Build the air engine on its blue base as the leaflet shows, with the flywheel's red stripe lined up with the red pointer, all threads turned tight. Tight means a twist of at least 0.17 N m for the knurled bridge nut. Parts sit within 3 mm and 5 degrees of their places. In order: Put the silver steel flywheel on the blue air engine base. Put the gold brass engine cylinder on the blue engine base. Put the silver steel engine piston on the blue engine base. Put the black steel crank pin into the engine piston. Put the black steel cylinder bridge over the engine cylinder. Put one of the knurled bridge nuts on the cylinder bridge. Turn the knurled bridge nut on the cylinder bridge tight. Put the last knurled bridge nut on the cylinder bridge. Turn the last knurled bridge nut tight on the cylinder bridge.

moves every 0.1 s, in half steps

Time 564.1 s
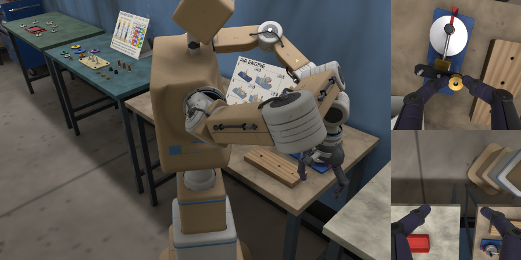C534 R570662414500600500437500578080t500451646i500548647e535584375 L597711531501600500437500422017t500517645i500483646e561610562

L492496506501510502500
L494496505500510500500
L494496505500512500500
hold
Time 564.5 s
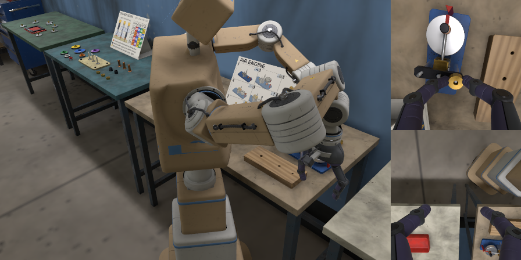C534 R570662414500600500437500578080t500451646i500548647e535584375 L597711531501600500431500427017t500517645i500483646e561610562

hold
L495496504500512500500
L495496504500524500500
L495496504500530500500
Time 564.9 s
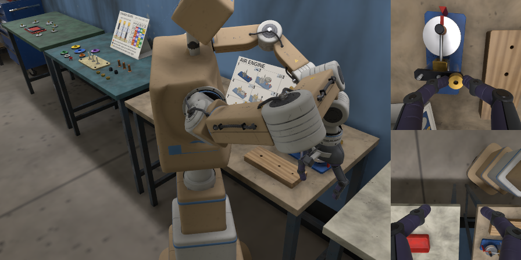C534 R570662414500600500437500578080t500451646i500548647e535584375 L597711531500600500423500436017t500517645i500483646e561609562

L497496503500528500500
L497496503500522500500
L497496503500514500500
L497496503500512500500
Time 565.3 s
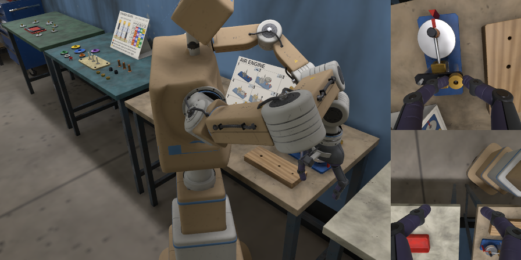C534 R570662414500600500437500578080t500451646i500548647e535584375 L597711531500600500415500447017t500517645i500483646e560608561

L497496503500512500500
L496498502500496500500
hold
hold
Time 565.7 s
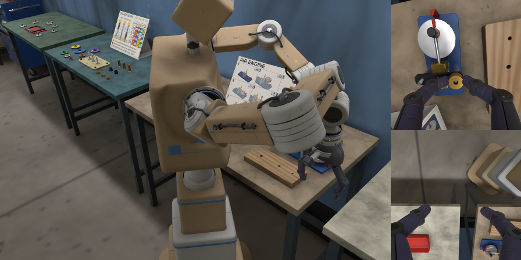C534 R570662414500600500437500578080t500451646i500548647e535584375 L597711531500600500416500446017t500517645i500483646e560608561

hold
hold
L497496503500508500500
L497496503500514500500
L497498503500518500500
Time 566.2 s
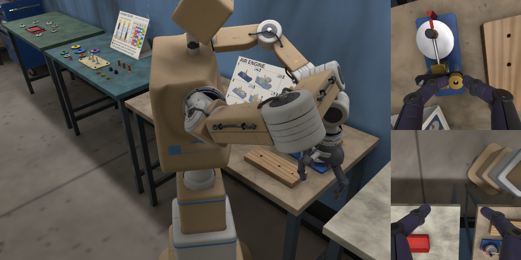C534 R570662414500600500437500578080t500451646i500548647e535584375 L597711531500600500413500451017t500517645i500484646e560608560

L497498503500516500500
L496496502500512500500
L497498503500498500500
hold
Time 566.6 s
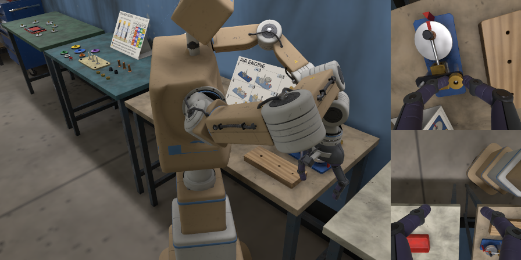C534 R570662414500600500437500578080t500451646i500548647e535584375 L597711531500600500412500453017t500517645i500484646e560608560

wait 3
Lt500476488i500537479
Lt500491497i500514495
Lt500501500i500499500
L496498502t500503500i500497500
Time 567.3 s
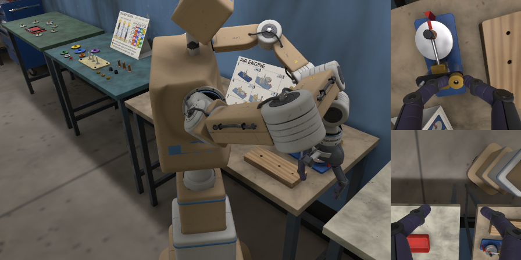C534 R570662414500600500437500578080t500451646i500548647e535584375 L597711531500600501412500453020t500519645i500483646e560608560

Li500497500
hold
L496494502
L495474504500498500500
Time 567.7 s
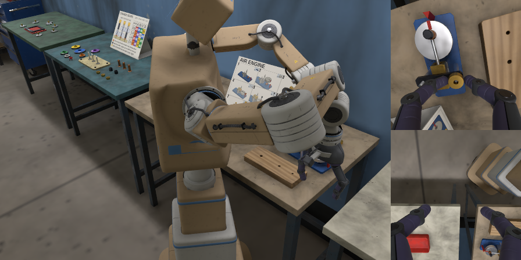C534 R570662414500600500437500578080t500451646i500548647e535584375 L597711531500600501411500454024t500521645i500480646e560608560

L495452513500488500500t500499500
L491440546500454500500t500500501i500498500
L484438580498422501500t500501500
L479444598498406501500t500502500
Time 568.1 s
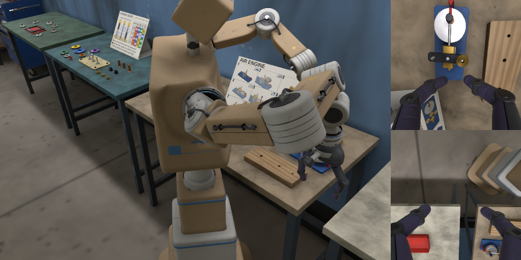C534 R570662414500600500437500578080t500451646i500548647e535584375 L595700540500600500431500428026t500521646i500479646e559599572

L478450600500404500500t500502500
L482460581501420502500
L487470557501442502500t500501501
L491484528501468502500
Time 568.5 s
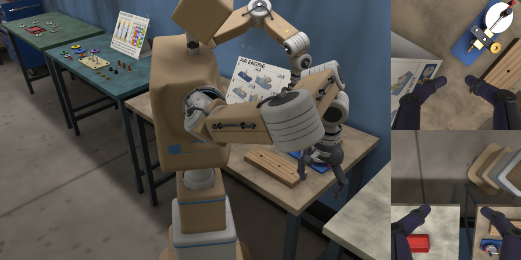C534 R570662414500600500437500578080t500451646i500548647e535585375 L592691557501600500482500402028t500523646i500478646e555594589

hold
hold
L497498503500500500500
hold
